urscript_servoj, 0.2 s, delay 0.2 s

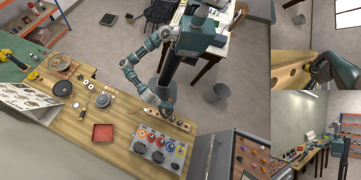R joints 37 46 -39 107 91 -63 -95, 519 -64 74, 56 32 -76, -48 88 1, 21, tips 15 27 124, 24 63 126, 6 63 125, -10 40 59, -21 40 53. Torso joints 647. Base. Camera 765 -242 891, -43 -7 -90, -18 98 1
servoj([0.6430, 0.7997, -0.6836, 1.8679, 1.5932, -1.1002, -1.6647])
rq_move(200)
set_thumb([0.015, 0.027, 0.124])
set_index([0.024, 0.063, 0.126])
set_middle([0.006, 0.063, 0.125])
set_ring([-0.010, 0.040, 0.059])
set_little([-0.021, 0.040, 0.053])
set_torso([0.647])
set_base([0.000, 0.000, 0.0000])

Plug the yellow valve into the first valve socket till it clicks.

servoj([0.7694, 0.7178, -0.7103, 1.8428, 1.4572, -1.1034, -1.4330])
rq_move(239)
set_thumb([0.017, 0.041, 0.121])
set_index([0.023, 0.055, 0.124])
set_middle([0.006, 0.057, 0.123])
set_ring([-0.011, 0.042, 0.057])
set_little([-0.021, 0.041, 0.052])
